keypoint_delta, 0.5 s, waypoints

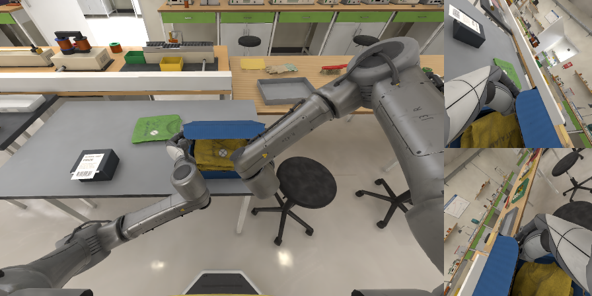R 135 450 466, -35 14 93, 92 26 31, 1, tips 18 49 133, 28 64 137, 7 67 137, -12 50 129. L -124 449 466, 34 14 93, 92 -26 -29, 1, tips 18 -46 132, 21 -62 136, 6 -64 136, -11 -62 132. Base. Head 0 49. Camera 622, 0 75 66, 100 0 0

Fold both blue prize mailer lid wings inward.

R499501503495500497486498495t503528485i493477491m498484493r500500500 L501502502506501496515500495t503473486i501523491m500515494r500507497 B500500500
